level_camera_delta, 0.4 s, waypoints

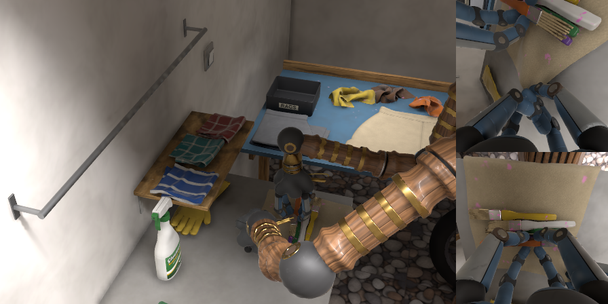R 202 1240 1356, 10 99 -4, -86 7 -50, 23, tips 0 -21 178, 20 -3 178, -3 22 177, -22 3 178. L 66 1256 1280, -4 75 66, 89 32 -32, 0, tips 0 5 175, -25 0 113, -1 -12 179, 15 0 152. Base. Camera 2206, -1 59 81, 100 1 0

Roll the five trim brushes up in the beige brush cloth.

R506503498500499498485t500507496i490503495m503489495r511497495 L500500500t500498498i499500500m501508495r503500498
